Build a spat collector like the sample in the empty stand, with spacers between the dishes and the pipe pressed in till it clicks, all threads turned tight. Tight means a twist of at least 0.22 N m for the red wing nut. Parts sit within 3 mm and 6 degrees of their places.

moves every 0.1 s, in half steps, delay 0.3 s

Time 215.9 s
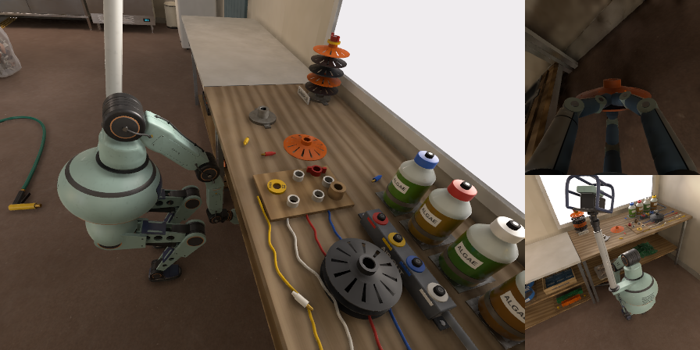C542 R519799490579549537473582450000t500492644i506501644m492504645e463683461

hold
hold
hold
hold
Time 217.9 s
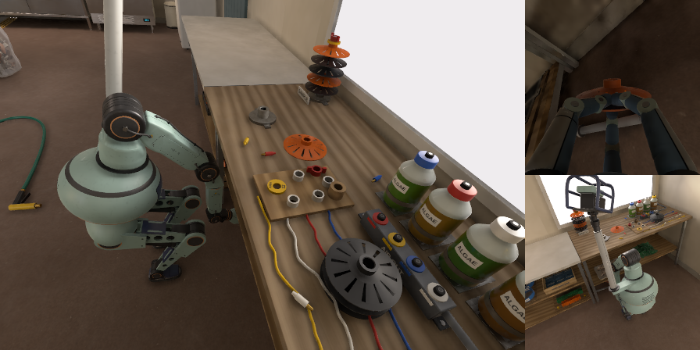C542 R519799490579549538473582449000t500492644i506501644m492504645e463682461

R484494502500474500500
R481496501498470501500
R484496502498468504500
R490496503496468505500
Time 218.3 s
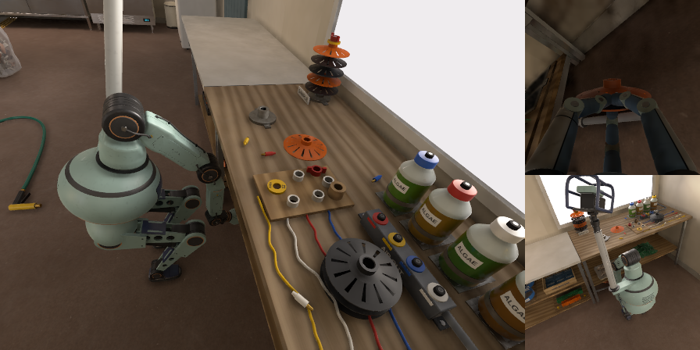C542 R516798491573548549481582446000t500492644i506501644m492504645e466681458

R491498502495472504500
R494500499494478505500
R496502498495484504500
R497504500497490502500
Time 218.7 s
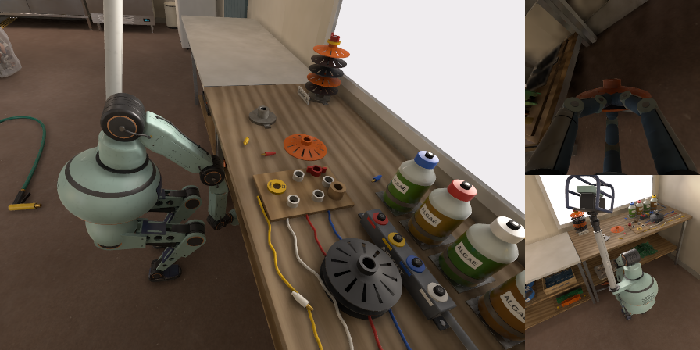C542 R513797492558552562492580441000t500492644i506501644m492504645e471678452

hold
hold
hold
hold
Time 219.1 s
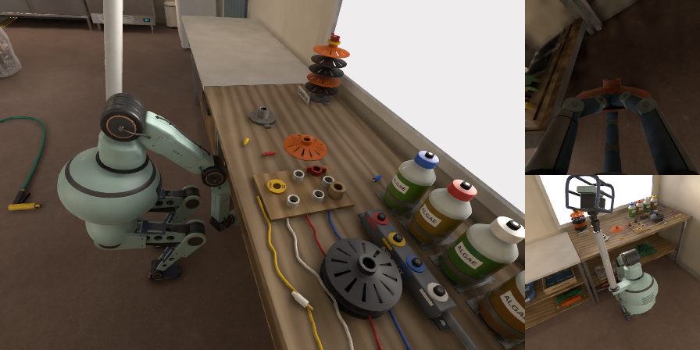C542 R512798492552555565495578438000t500492644i506501644m492504645e473677450

B500499501
B499498502
B498498503
B498497504
B498496506
B497495507
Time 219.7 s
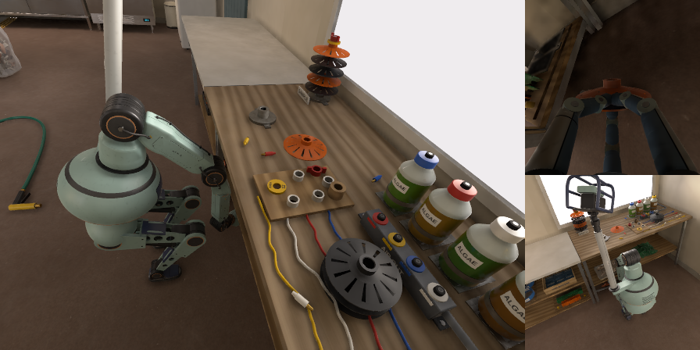C542 R511798491552555565496578438000t500492644i506501644m492504645e473677450

B496495507
B495494508
B495493509
B495492510
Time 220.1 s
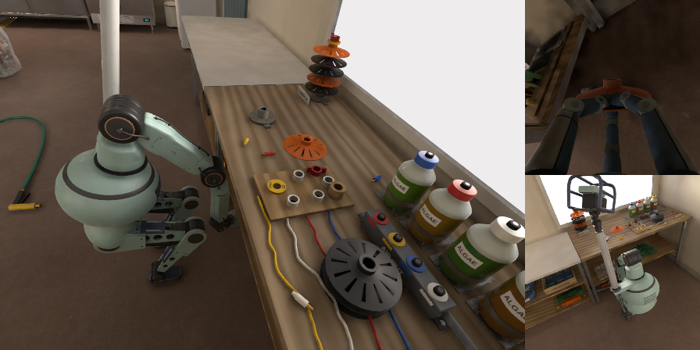C542 R509798491551555566497578438000t500492644i506501644m492504645e472677449

B495492511
B494491512
B494490513
B494490514
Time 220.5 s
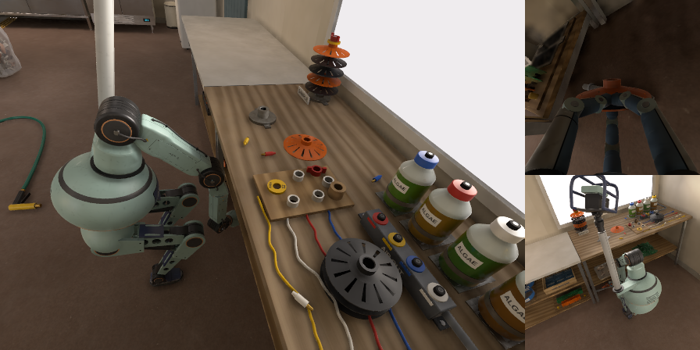C542 R507798490549555568499578438000t500492644i506501644m492504645e470677447

B493489514
B492489515
B492488516
B492488517
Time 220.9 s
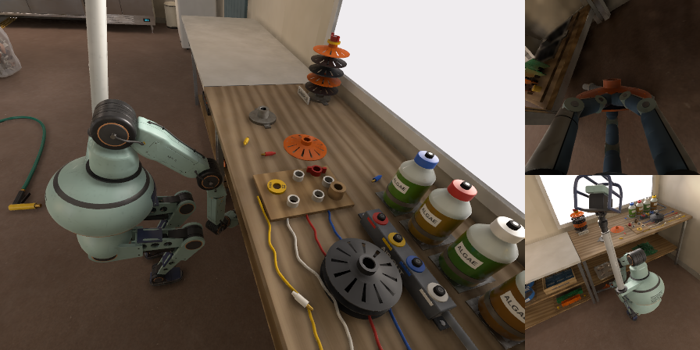C542 R503798489546555570501578438000t500492644i506501644m492504645e468677444

B492488517
B492487517
B492486517
B491486518
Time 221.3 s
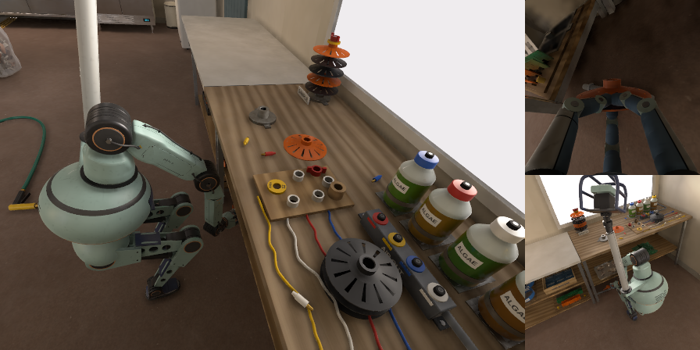C542 R498798488542555572505578438000t500492644i506501644m492504645e466677441

B491487519
B491487519
B491486519
B491485518
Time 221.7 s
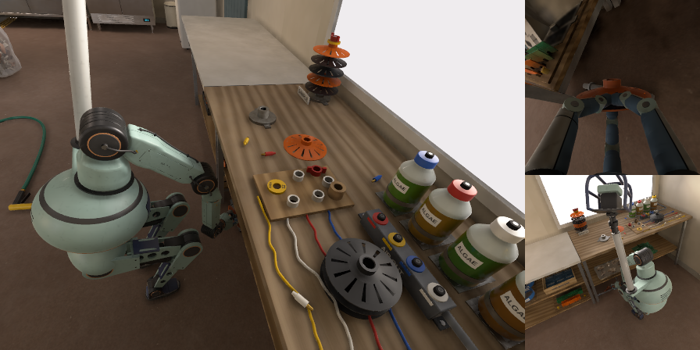C542 R493798486538555574508578438000t500492644i506501644m492504645e463677437

B491485519
B490486519
B490486519
B491486519
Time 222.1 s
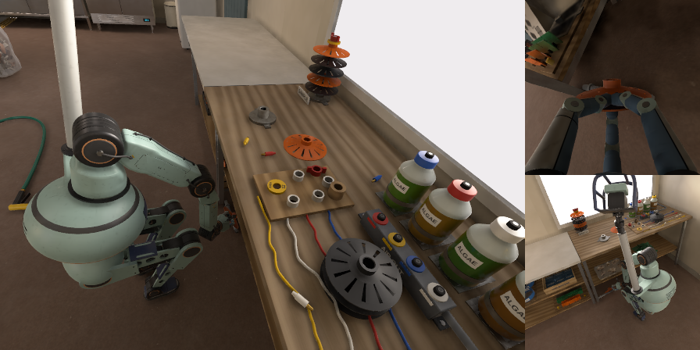C542 R488798483534555576512578439000t500492644i506501644m492504645e461677433

B491486519
B491486518
B491486518
B492487518
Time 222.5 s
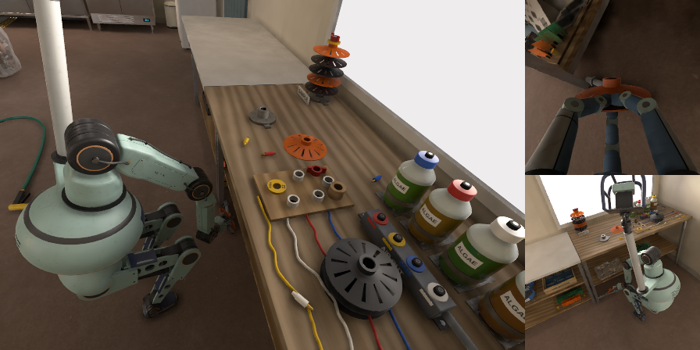C542 R483798480529555578515578440000t500492644i506501644m492504645e459677429

B492487517
B492488517
B492488517
B492488516
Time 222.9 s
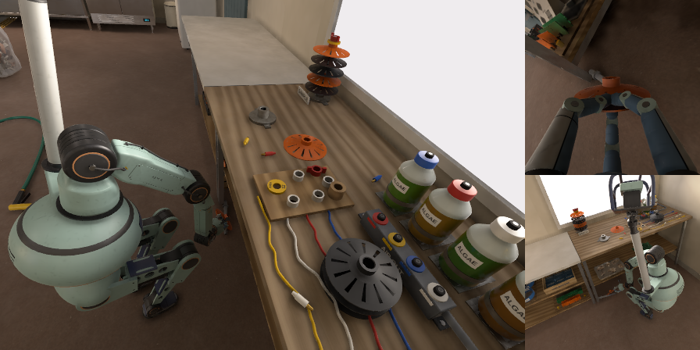C542 R479798478525555580519578441000t500492644i506501644m492504645e458677425

B492488515
B493489514
B493490514
B494490513
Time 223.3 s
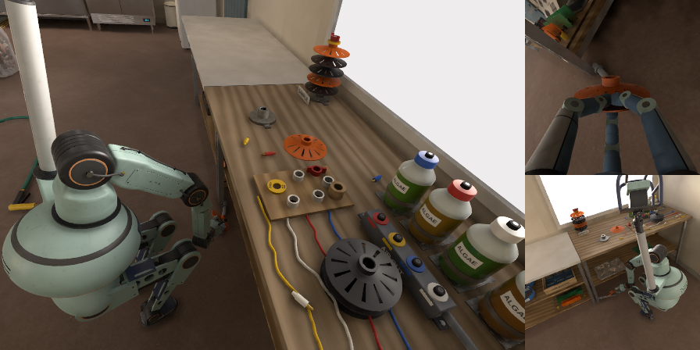C542 R475798475521555581521578442000t500492644i506501644m492504645e456677421

B494491512
B495492511
B495492511
B495493510
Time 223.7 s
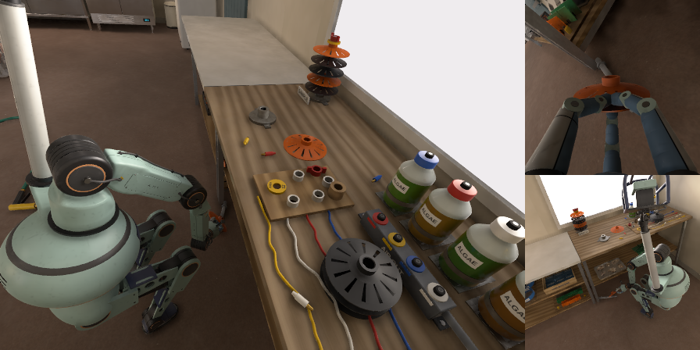C542 R472798472518555582524578443000t500492644i506501644m492504645e455677418

B496494508
B496494507
B497495507
B497496506
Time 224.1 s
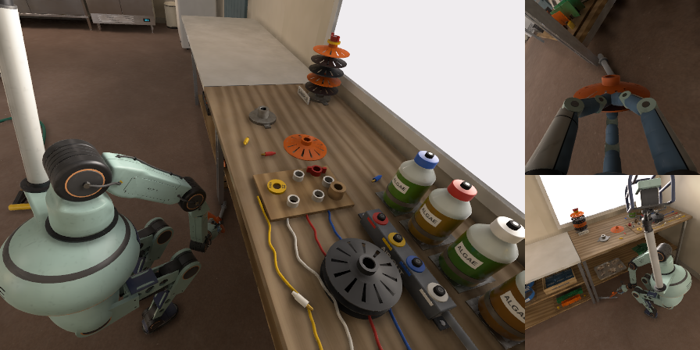C542 R469798471515555582526578443000t500492644i506501644m492504645e455677416

R500500500 B498497504
B498497503
B499498503
hold
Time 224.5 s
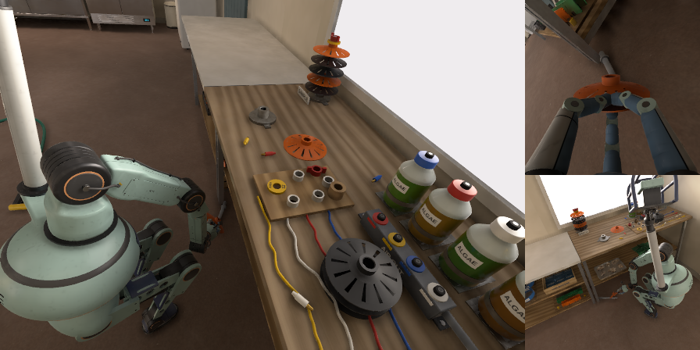C542 R468798469514555583527578444000t500492644i506500644m492504645e455677414

hold
hold
R504492505503502498500
R508480514508504497500
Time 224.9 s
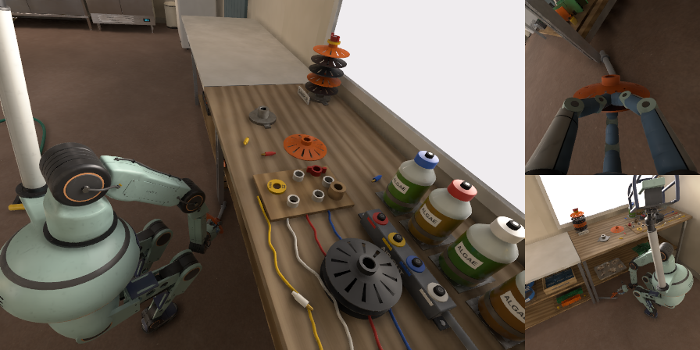C542 R468798469513555583527578444000t500492644i506500644m492504645e455677414

R515462527512508496500
R519448539514512492500
R506442558509518481500
R487440574499524471500
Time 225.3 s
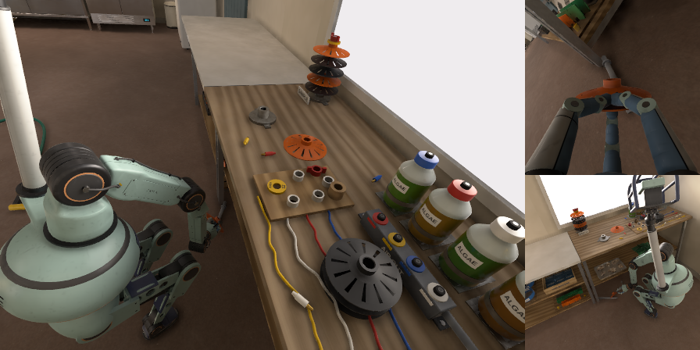C542 R470793472517550585527581447000t500492644i506501644m492504645e455676416

R458446571490524470500
R434448562486522471500
R421444541484518475500
R418436521485516479500
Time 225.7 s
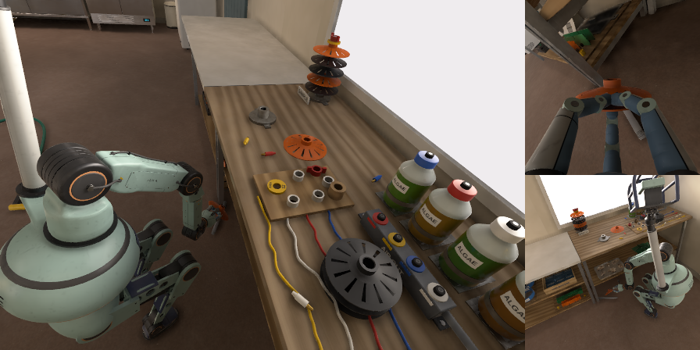C542 R468780486538545581532575443000t500492644i506501644m492504645e446666433

R419428505486516481500
R424426491484514482500
R431422484485510483500
R437418482487508482500
